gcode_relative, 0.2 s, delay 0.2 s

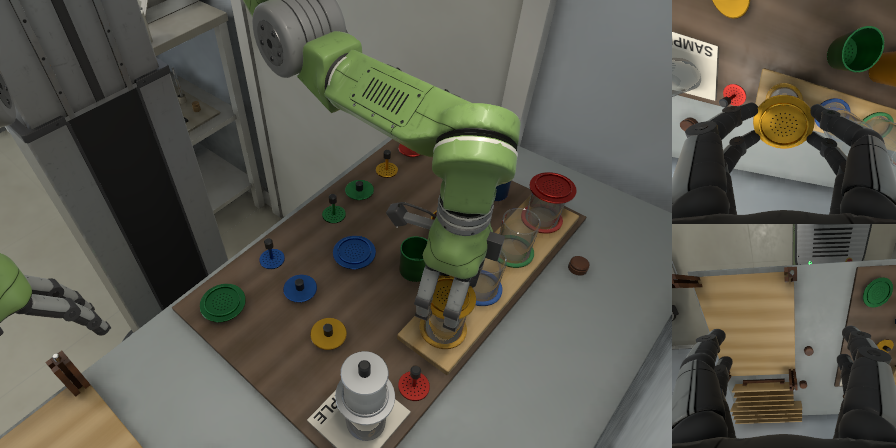R 344 -305 214, 0 0 -100, 0 100 0, 126, tips 18 -74 147, 18 74 147, -18 74 147, -18 -74 147. L 583 124 110, 0 0 -100, -28 96 0, 57, tips 19 36 146, 18 -37 146, -18 -37 146, -18 36 146. Base. Camera 786 -260 702, -50 46 -73, 72 70 -5

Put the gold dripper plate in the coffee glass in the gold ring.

T2 G91 G1 X-0.1 Y0.2 Z-0.4 A0.0 B0.0 C0.0 S63.9
T2 M100 (thumb) 0.2 4.8 0.2
T2 M100 (index) 0.0 -5.7 0.2
T2 M100 (middle) 0.0 -5.7 0.2
T2 M100 (ring) 0.0 5.4 0.3
